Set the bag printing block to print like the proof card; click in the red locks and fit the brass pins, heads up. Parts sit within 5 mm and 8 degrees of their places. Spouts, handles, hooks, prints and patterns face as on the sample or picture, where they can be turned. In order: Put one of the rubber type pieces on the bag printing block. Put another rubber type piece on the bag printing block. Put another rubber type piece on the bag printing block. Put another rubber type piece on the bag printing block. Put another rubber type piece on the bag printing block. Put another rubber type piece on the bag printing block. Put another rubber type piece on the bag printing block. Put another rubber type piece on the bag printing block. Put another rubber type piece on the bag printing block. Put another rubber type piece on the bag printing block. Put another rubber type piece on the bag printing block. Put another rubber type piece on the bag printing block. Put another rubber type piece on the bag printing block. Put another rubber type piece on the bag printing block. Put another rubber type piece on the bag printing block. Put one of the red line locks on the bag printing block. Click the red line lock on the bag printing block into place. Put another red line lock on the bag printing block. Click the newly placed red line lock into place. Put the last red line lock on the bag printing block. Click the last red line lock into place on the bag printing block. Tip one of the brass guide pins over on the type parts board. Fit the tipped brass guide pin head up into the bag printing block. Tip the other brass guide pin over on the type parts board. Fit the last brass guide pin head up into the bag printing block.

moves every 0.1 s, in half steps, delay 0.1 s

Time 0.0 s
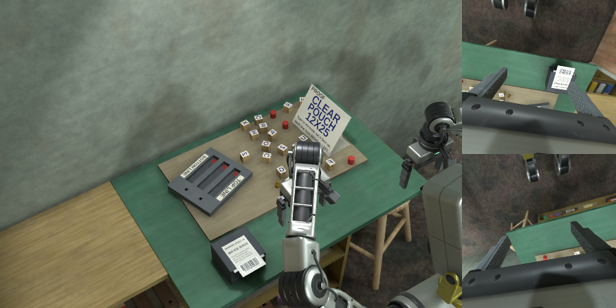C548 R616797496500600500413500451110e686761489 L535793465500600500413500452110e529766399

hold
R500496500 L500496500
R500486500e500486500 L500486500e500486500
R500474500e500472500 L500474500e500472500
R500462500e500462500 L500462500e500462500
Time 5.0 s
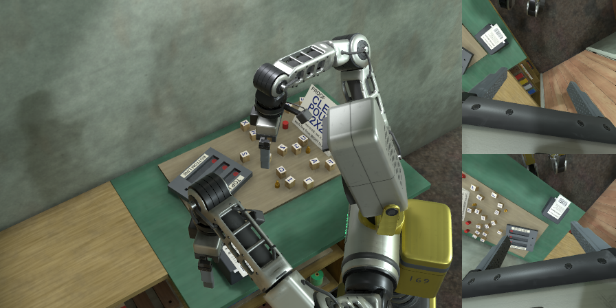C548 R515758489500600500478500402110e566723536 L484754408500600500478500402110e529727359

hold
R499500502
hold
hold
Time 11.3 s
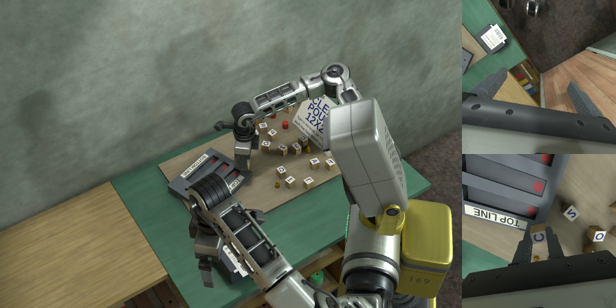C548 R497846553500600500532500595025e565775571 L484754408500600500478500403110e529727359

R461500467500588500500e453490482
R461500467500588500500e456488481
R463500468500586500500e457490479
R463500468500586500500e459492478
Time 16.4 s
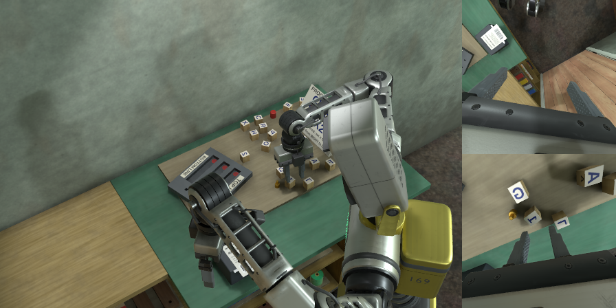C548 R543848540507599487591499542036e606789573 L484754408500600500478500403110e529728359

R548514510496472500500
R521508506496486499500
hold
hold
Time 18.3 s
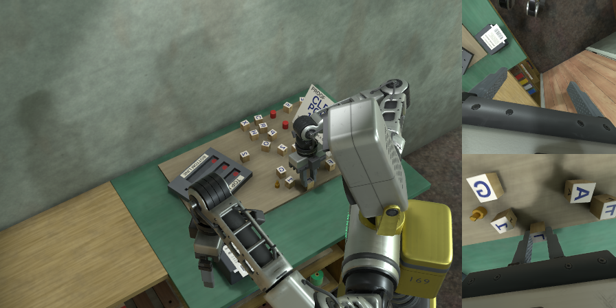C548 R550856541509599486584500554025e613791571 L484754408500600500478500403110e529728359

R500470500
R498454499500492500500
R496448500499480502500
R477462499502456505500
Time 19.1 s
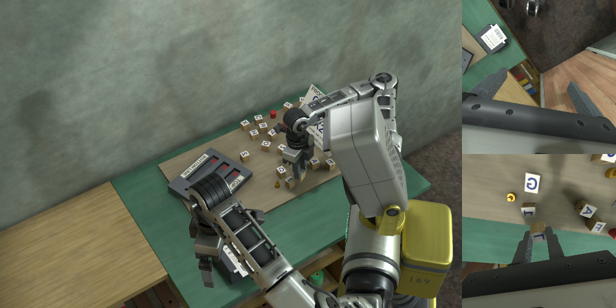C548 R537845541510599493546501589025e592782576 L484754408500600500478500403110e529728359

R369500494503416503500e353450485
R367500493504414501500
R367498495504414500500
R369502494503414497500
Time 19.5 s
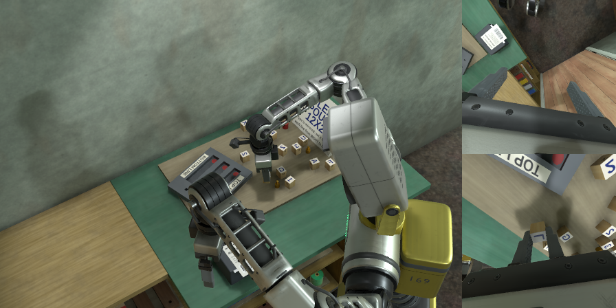C548 R509845540511599503484499599025e561774570 L484754408500600500478500403110e529727359

R372502492501416496500
R386508494502424494500
R405514495504436495500
R441518498503460497500
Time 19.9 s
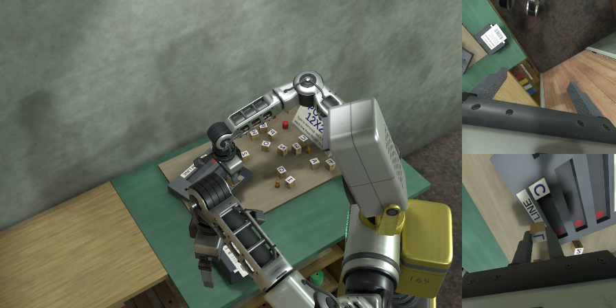C548 R486845538512599510437500578025e544775560 L484754408500600500478500403110e529727359

R470514501501482498500
R490508503500494500500
hold
hold
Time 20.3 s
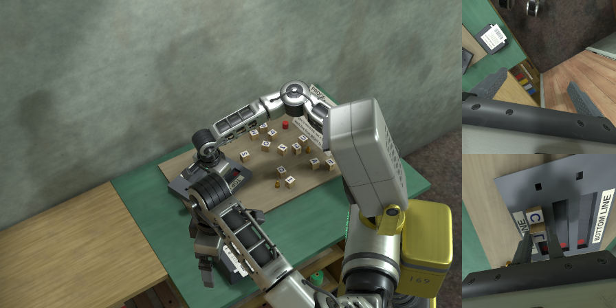C548 R477848537511598513423500564025e537777555 L484754408500600500478500403110e529727359

hold
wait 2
R500502500
R498504499
R498508499
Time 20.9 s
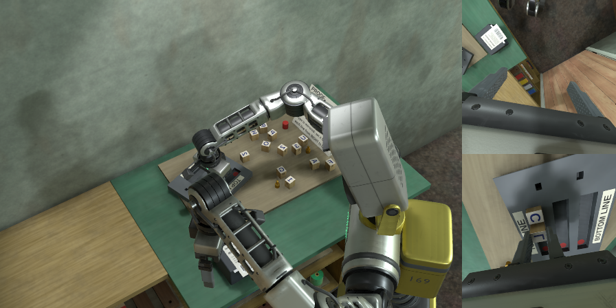C548 R477849537511598513423500564025e537777555 L484754408500600500478500403110e529727359

R498510499
R498510499
R498510499
R499512497
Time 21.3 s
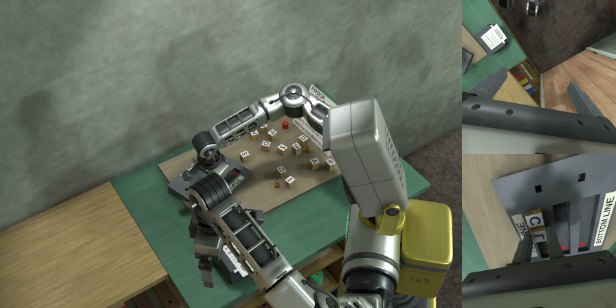C548 R477850537511598513423500564025e536778554 L484754408500600500478500403110e529727359

R499512497e497500497
R499510497e499498497
R498504499e501496498
hold
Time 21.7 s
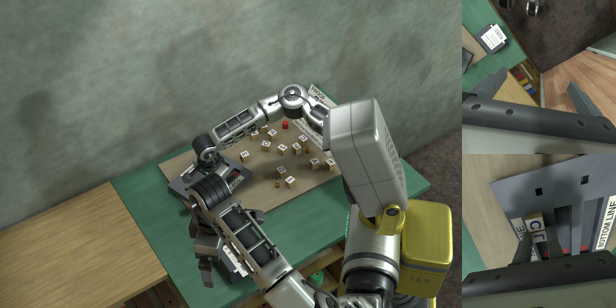C548 R477853537511598513423500564025e536778554 L484754408500600500478500403110e529727359

hold
hold
R500500500499500502510
R500500500499500502506
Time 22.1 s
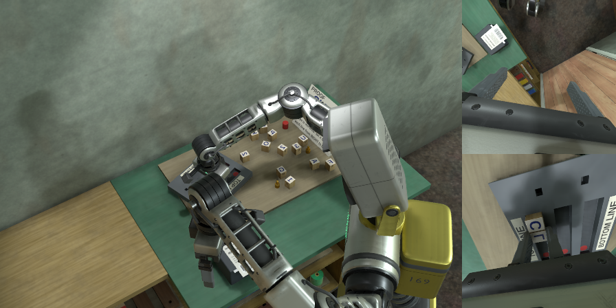C548 R477853537511598513423500564028e535778553 L484754408500600500478500403110e529728359

R500500500500500500500
hold
hold
hold
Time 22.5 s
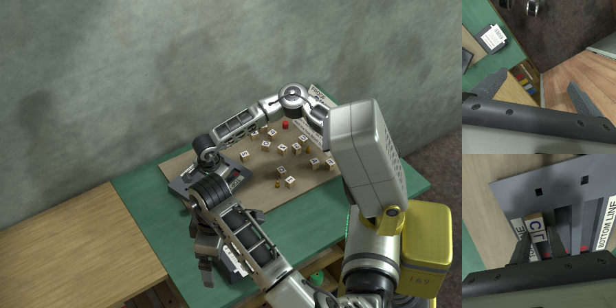C548 R477853537511599513423500564031e536778554 L484754408500600500478500403110e529728359

R500486500
R501468503
R509444516500496500500
R523432535498494499506
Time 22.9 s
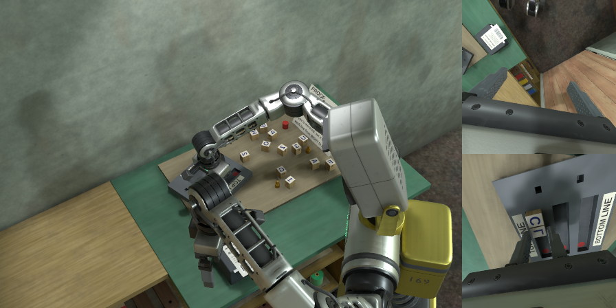C548 R477846538511599513422500563031e537775555 L484754408500600500478500403110e529728359

R539442565496490500500
R552464592496486500500
R558484609496484500500
R560496614496482500500
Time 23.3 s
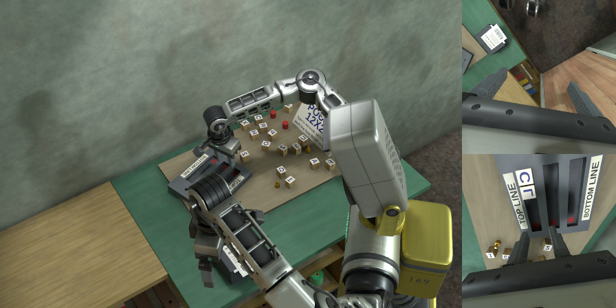C548 R486838553509599512418501557037e548772563 L484754408500600500478500403110e529728359

R560502616494482500500
R560502616495482502500e574508531
R560500616495482502500
R562500615496480500500
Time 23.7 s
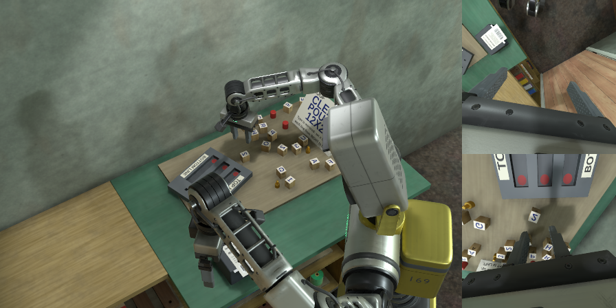C548 R499838577506599508411502545037e565775571 L484754408500600500478500403110e529727359

R567502613496480500500
R568500611497482503500
R573500608497482503500
R579500604497480501500
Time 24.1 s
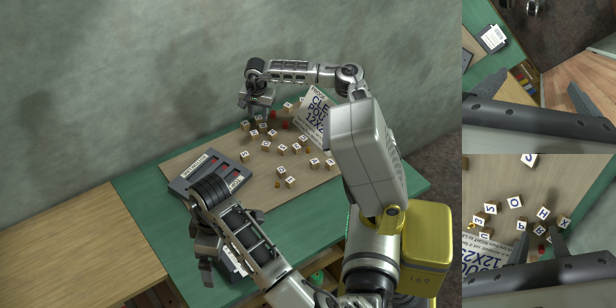C548 R515838604504600505405502531037e580779575 L484754408500600500478500403110e529727359

R584500598496480500500
R588500593496482500500
R596500589497482503500
R598502584497482503500
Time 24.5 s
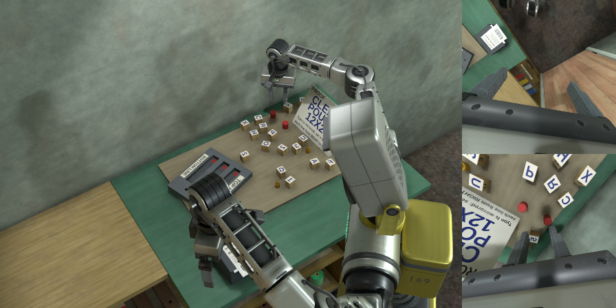C548 R532838622502600502402502519037e585781576 L484754408500600500478500403110e529727359

R594508572497482503500
R581518556499484502500
R556530537500490500500
R531540519500494500500
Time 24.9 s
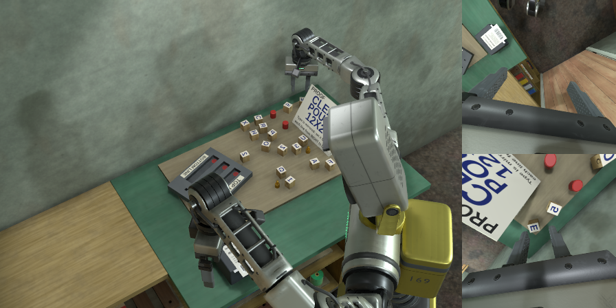C548 R552841637500600500400500507037e590783576 L484754408500600500478500403110e529727359

R510542508
R504540501
R500528500
R498518499
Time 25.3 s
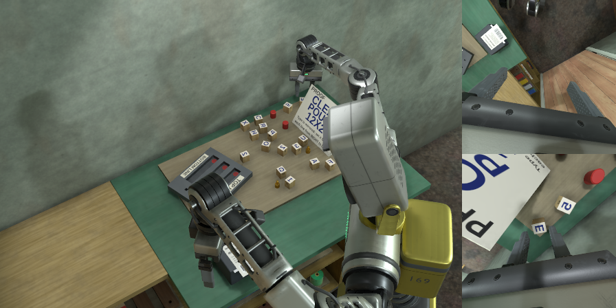C548 R553849638500600500400500506037e589785576 L484754408500600500478500403110e529727359

hold
hold
hold
R499506497
R499514497
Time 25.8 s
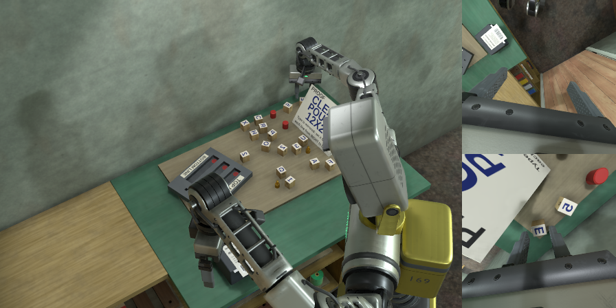C548 R553850638500600500400500506037e588785576 L484754408500600500478500403110e529727359

R501522498
R500524500
R500520500
R498512499
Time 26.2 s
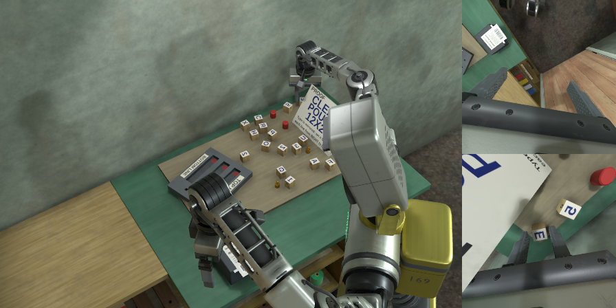C548 R553854637500600500400500506037e588786576 L484754408500600500478500403110e529727359

R498506499
R500502500
hold
R502500501500500500463
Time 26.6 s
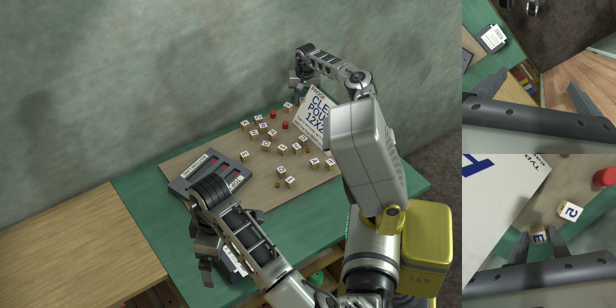C548 R553856637500600500400500506037e587786576 L484754408500600500478500403110e529727359

hold
hold
hold
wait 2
R500486500
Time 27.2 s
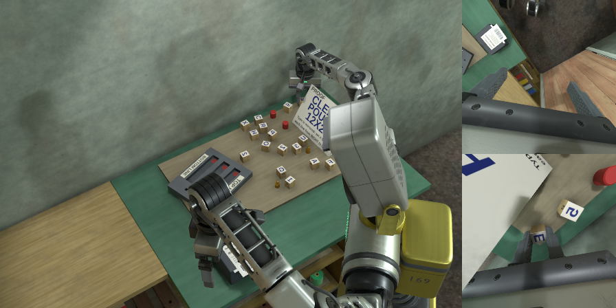C548 R553856637500600500400500506025e587786576 L484754408500600500478500403110e529727359

R500470500
R498446499
R497432497
R488438491
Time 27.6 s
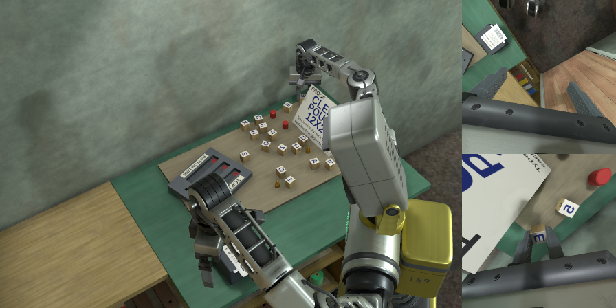C548 R553848637500600500400500506025e590784576 L484754408500600500478500403110e529727359

R474458483
R447478466500502500500
R422494448500506500500e487488499 Le499500502
R409500430498512499500
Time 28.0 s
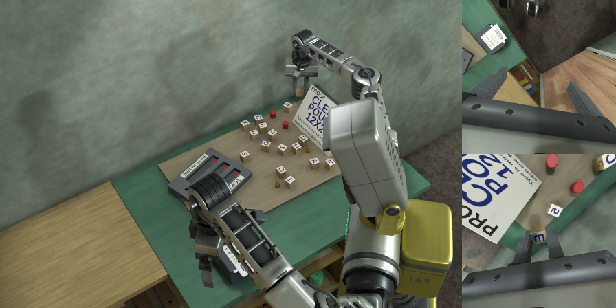C548 R545840632500600500400500507025e590782576 L484754408500600500478500403110e529727359

R408500416498516499500
R414500408500520500500
R418500403499522502500
R424500399499522502500
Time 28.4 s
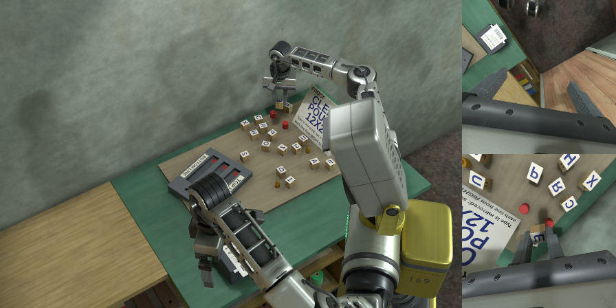C548 R526840614500600501402500520025e586781576 L484754408500600500478500403110e529727359

R427500396498522499500
R430500395498524499500
R433500392499524502500e459482495
R436500391499522502500
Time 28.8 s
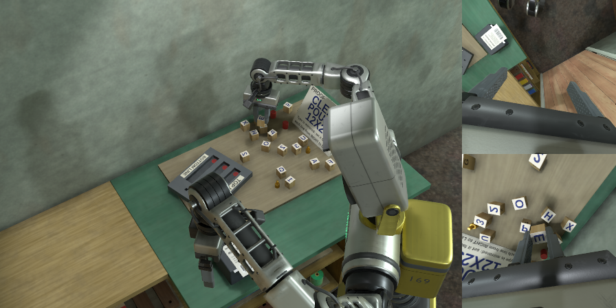C548 R510840592500600500407500535025e579779575 L484754408500600500478500403110e529727359

R438498391499522502500
R438502390498522499500
R438506390498524499500
R436514391499524502500
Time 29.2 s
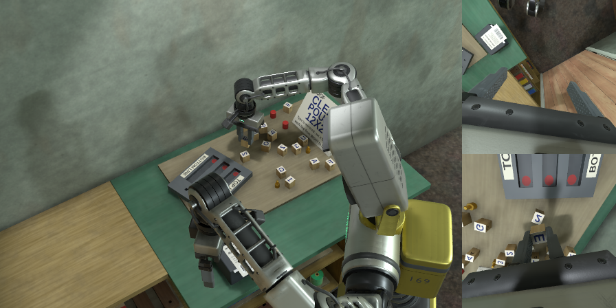C548 R497840568500600500413500550025e566776572 L484754408500600500478500403110e529727359

R437522393499522502500
R443530404500518500500e426494464
R451532423500512500500
R468524451499506502500
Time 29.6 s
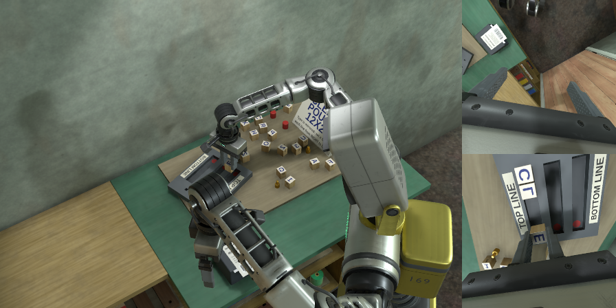C548 R484846547500600500422500562025e550775564 L484754408500600500478500403110e529728359

R484516476
R495508491
hold
R500498500500500500500
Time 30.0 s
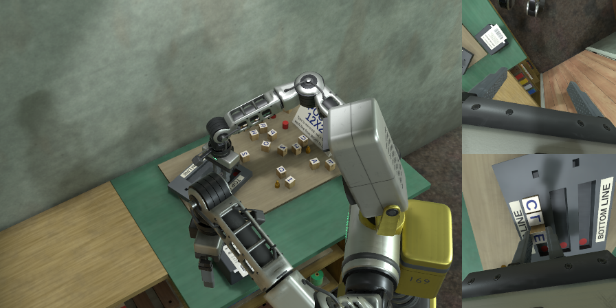C548 R480849542499600500423500563025e547776563 L484754408500600500478500403110e529728359

hold
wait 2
R500502500
R499504497
R497508497
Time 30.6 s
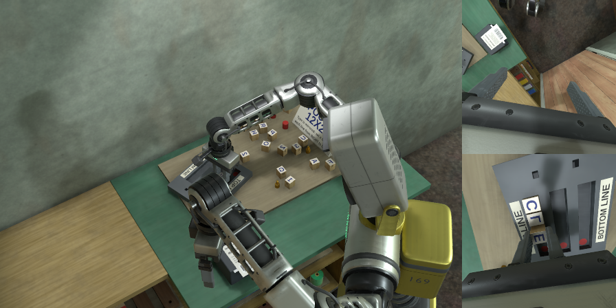C548 R480849542499600500423500564025e547776563 L484754408500600500478500403110e529728359

R497510497
R499512497
R500512500
R500512500
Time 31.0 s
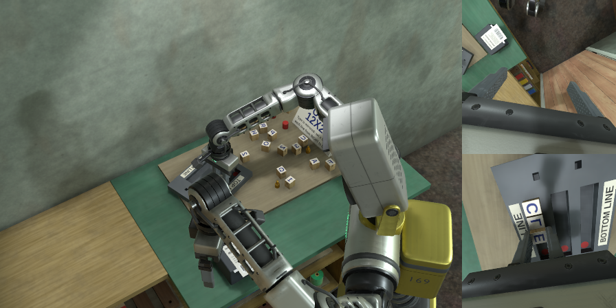C548 R480851541499600500423500563025e547777563 L484754408500600500478500403110e529728359

R498510499
R499508497
hold
R500502500
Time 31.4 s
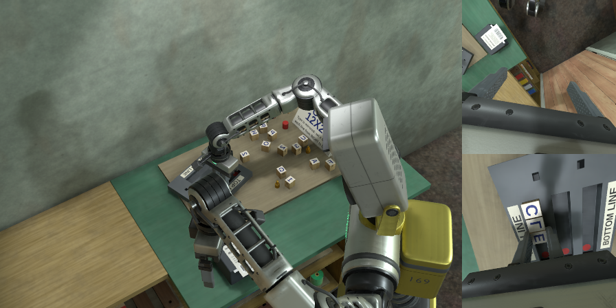C548 R480853541499600500423500563025e546778562 L484754408500600500478500403110e529728359

hold
hold
R500500500500500500510
R500500500500500500506
hold
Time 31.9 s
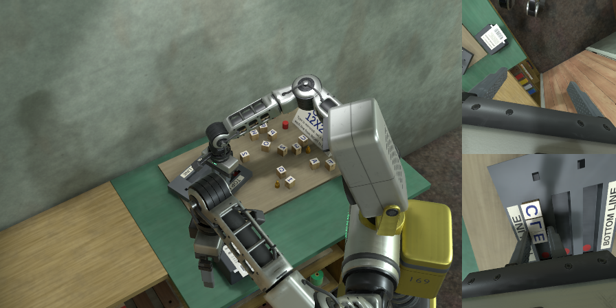C548 R480853541499600500423500563031e546778562 L484754408500600500478500403110e529728359

hold
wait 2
R500486500
R500474500
R502468501
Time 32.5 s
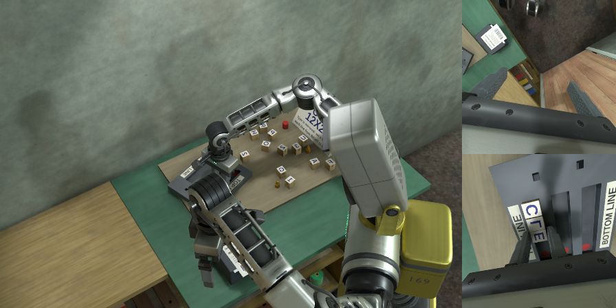C548 R480851541499600500423500563031e546778562 L484754408500600500478500403110e529728359

R506474502500500500506
R528486507500494500500
R554496515500486500500
R586500527500472500500
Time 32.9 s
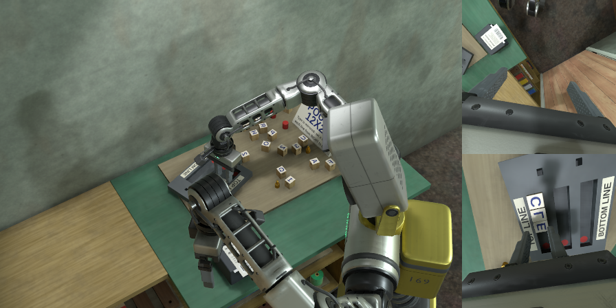C548 R486847542499600500420500560031e552776566 L484754408500600500478500403110e529728359

R608500536501460498500
R620500539501452498500
R624500540500448500500
R624500540500446500500
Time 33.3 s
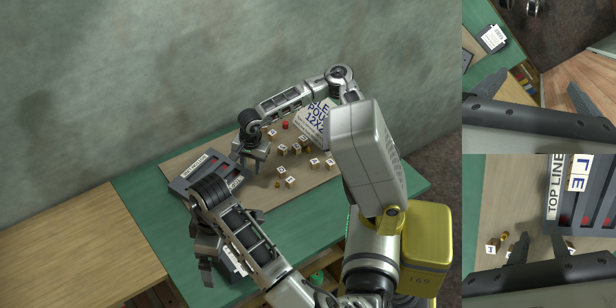C548 R507847549499600500406499535037e570778573 L484754408500600500478500403110e529728359

R626500541501446498500
R626500539501448498500
R625502537501448498500
R621508531501448498500e635550459
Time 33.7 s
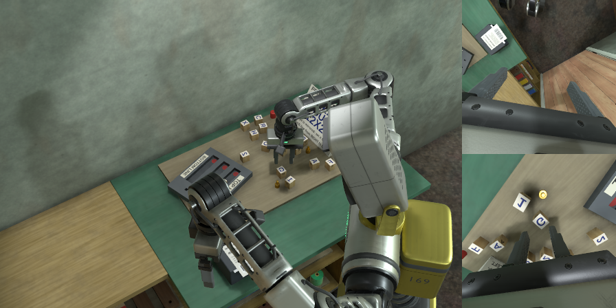C548 R537847558499600500400499492037e608788573 L484754408500600500478500403110e529728359

R613514525501452498500e618548447
R584516516501462498500e585532454
R554514511501476496500e553516469
R526510506499488497500
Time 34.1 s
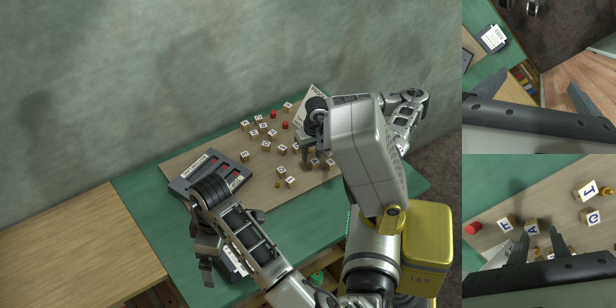C548 R555850562499600500407500465037e627795564 L484754408500600500478500403110e529727359

hold
R502500501
hold
R500502500
R500516500
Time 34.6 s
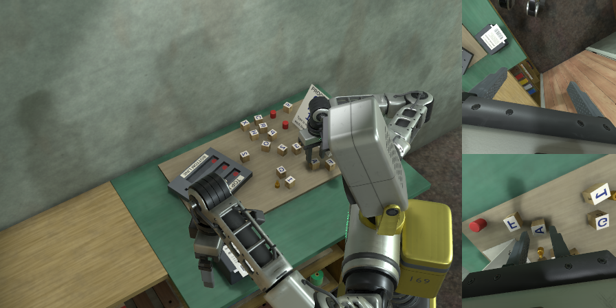C548 R556850562500600499407500463037e628796563 L484754408500600500478500403110e529727359

R500528500
R500528500
R500520500
R500510500502498501500
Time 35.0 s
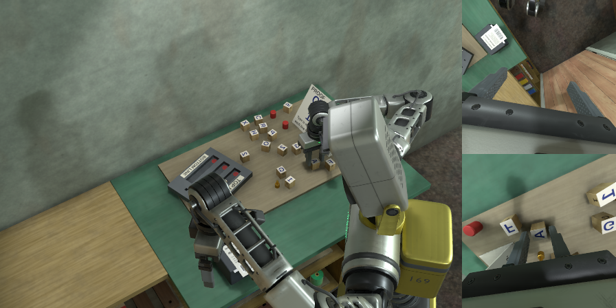C548 R556855562500600499407500463037e628795563 L484754408500600500478500403110e529727359

hold
R501500498500500500500
R500500500500500500463
hold
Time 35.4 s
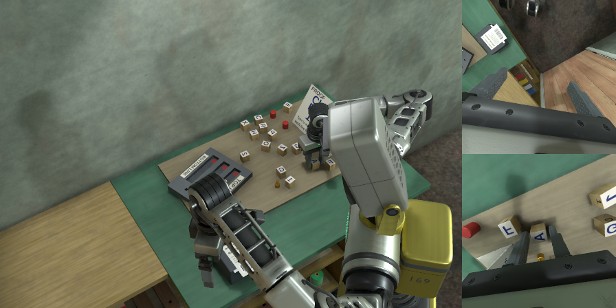C548 R556856562500600500407500462037e628795563 L484754408500600500478500403110e529727359

hold
hold
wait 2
R498486499500502500500
R490468498500506500500
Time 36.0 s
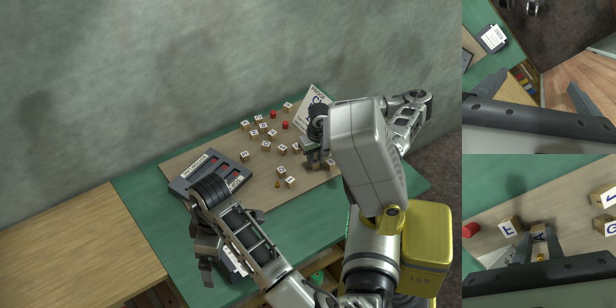C548 R556856562500600500407500462025e628795563 L484754408500600500478500403110e529727359

R464448492500516500500
R437440486500530500500
R405454480500542500500
R384474473498550499500
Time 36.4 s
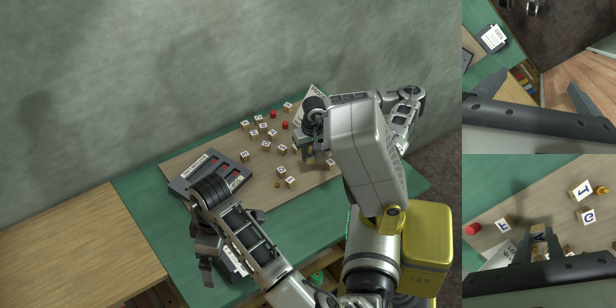C548 R549846561500600500403500474025e621793568 L484754408500600500478500403110e529727359

R374490472498552499500
R372498471500554500500
R370500470501554503500e357452502
R370502470501554503500e365452488
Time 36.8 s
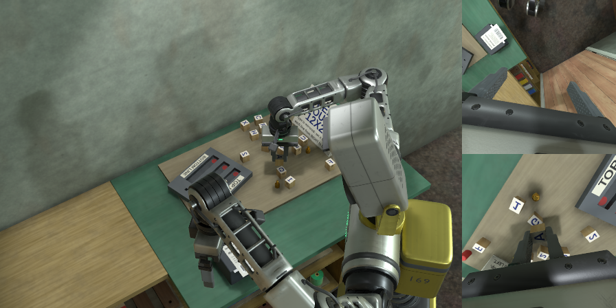C548 R520843554501600500401501516025e584780575 L484754408500600500478500403110e529727359

R371504473501554503500
R375510474499552502500
R393518477499546502500
R420526484501538503500
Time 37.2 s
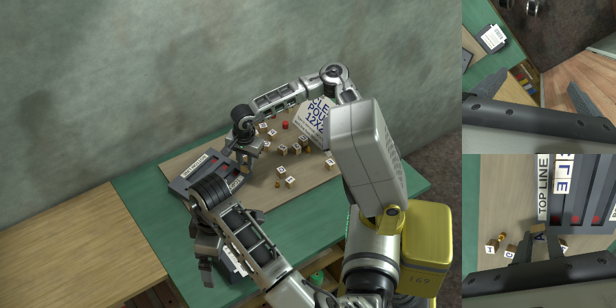C548 R493844548501600500414501552025e558775568 L484754408500600500478500403110e529727359

R454524492501522503500
R481516499500510500500
R496508500
hold
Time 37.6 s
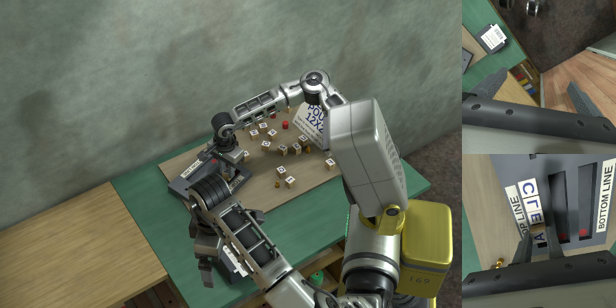C548 R484848546501600500423501564025e551776565 L484754408500600500478500403110e529727359

hold
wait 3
R501500503
hold
hold
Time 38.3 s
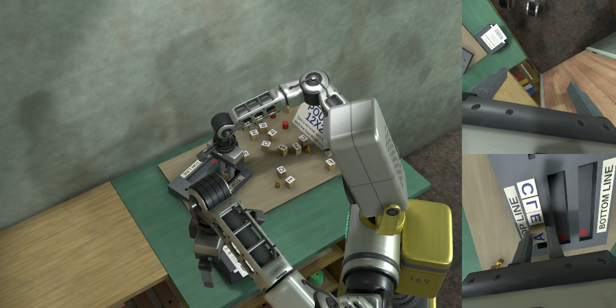C548 R484849546501600500423500564025e551776566 L484754408500600500478500403110e529727359

hold
R501502498
R499506497
R497508497
R499510497
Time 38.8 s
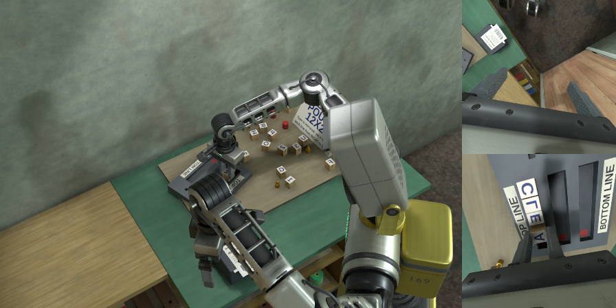C548 R484849546501600500423500564025e551777565 L484754408500600500478500403110e529727359

R499512497
R498512499
R498510499
R498510499
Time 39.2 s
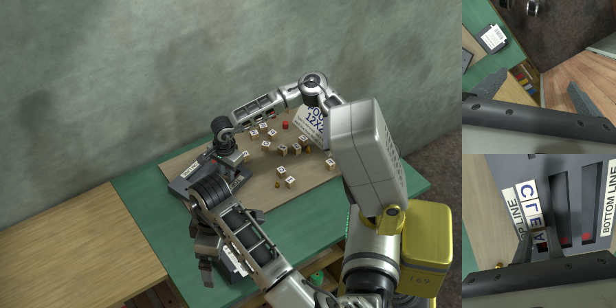C548 R484852546501600500423501564025e550778565 L484754408500600500478500403110e529727359

R498510499
hold
hold
hold
R500500500499500502510
